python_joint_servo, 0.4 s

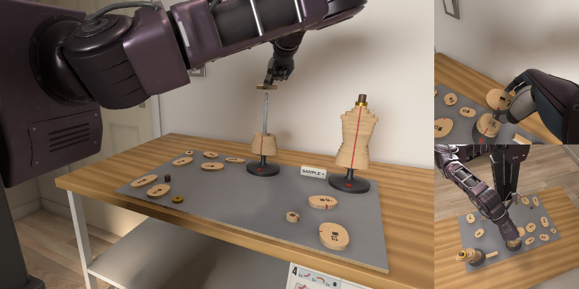R joints 122 54 -122 84 108 -45 35, 598 -245 284, 1 37 -93, 100 -5 0, 26, tips 13 12 104, 13 64 105, 5 38 52, -8 35 47, -18 35 43. Torso joints 666. Base. Camera -207 -421 360, 87 37 -31, 39 -92 -1
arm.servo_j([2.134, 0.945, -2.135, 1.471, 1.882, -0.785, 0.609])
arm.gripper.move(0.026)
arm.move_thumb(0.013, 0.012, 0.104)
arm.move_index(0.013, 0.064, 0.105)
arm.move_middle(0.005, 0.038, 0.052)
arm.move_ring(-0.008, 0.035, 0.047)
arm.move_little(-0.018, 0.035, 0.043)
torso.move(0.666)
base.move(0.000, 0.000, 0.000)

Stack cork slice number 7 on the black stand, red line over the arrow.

arm.servo_j([2.128, 0.957, -2.155, 1.503, 1.837, -0.750, 0.659])
arm.gripper.move(0.011)
arm.move_thumb(0.014, 0.027, 0.102)
arm.move_index(0.014, 0.049, 0.103)
arm.move_ring(-0.009, 0.035, 0.047)
arm.move_little(-0.018, 0.035, 0.042)
